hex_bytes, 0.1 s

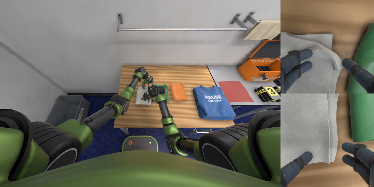R 80 801 389, 9 98 17, 100 -9 -2, 49, tips 0 -34 146, 12 33 147, -12 33 146. L 78 804 533, 3 100 0, 100 -3 -2, 49, tips 0 34 146, 12 -33 146, -12 -33 147. Base. Head 0 60. Camera 1681, 0 87 50, 100 0 0

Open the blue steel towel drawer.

7FF8597FC7ED8017FB9B880080080080080080080080080083786D80C8008008009B0800800800800800800800800800800800800800800
